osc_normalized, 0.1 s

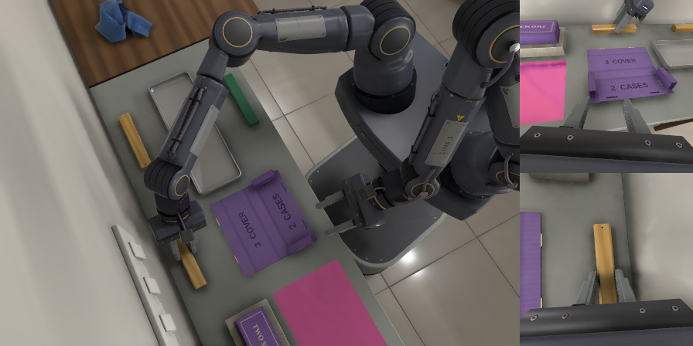R 694 -122 23, 26 38 -89, 96 -18 20, 28. L 405 29 73, 70 -30 -64, -39 -92 0, 52. Base. Camera 678 135 1021, -22 -28 -93, -78 62 0

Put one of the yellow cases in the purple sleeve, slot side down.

[0.001, 0.000, 0.043, 0.000, 0.000, 0.000, 0.60, 0.000, 0.000, 0.000, 0.000, 0.000, 0.000, 0.05, 0.000, 0.000, 0.000]
